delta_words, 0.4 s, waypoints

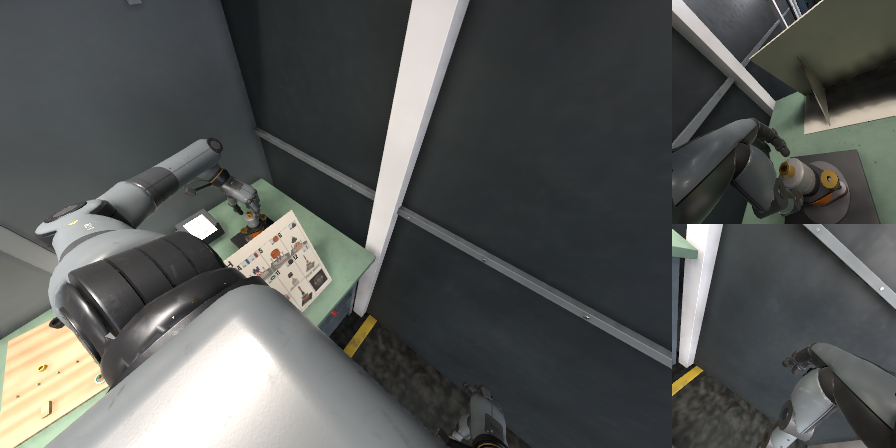R 308 711 -20, 0 100 1, 64 -1 77, 96, tips 17 -13 122, 29 106 123, 6 107 125, -18 107 121. L -306 596 522, 0 100 1, -99 0 16, 31, tips 17 -14 123, 26 -78 125, 6 -44 75, -13 -40 66. Base. Head 40 52. Camera 1545, 0 78 62, 100 0 0

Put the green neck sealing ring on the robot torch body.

R right 0t500500500i500500500m500500500r500500500 L up 43 near 1 tipaway 0 close 1t500500500i500500500m500500500r500500500 B500500500
